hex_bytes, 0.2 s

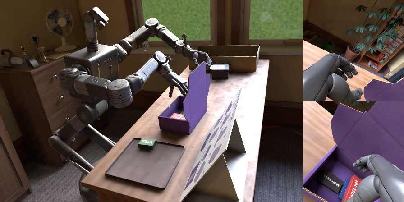R 85 545 1156, 0 100 0, 89 -1 -47, 94, tips 15 -8 124, 21 101 125, 4 101 125, -13 101 121, -28 101 104. L 238 448 1325, -1 41 -91, -100 -2 1, 32, tips 15 -23 124, 21 -70 126, 4 -70 125, -12 -70 121, -27 -72 109. Base. Camera 1446, -5 43 90, 99 12 0

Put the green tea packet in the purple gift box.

54A78C82B80C8047AD05B8008008008008008008008008008008008008008008008037FF809800800800AA0800800800800800800800800800800800800800800800800800800
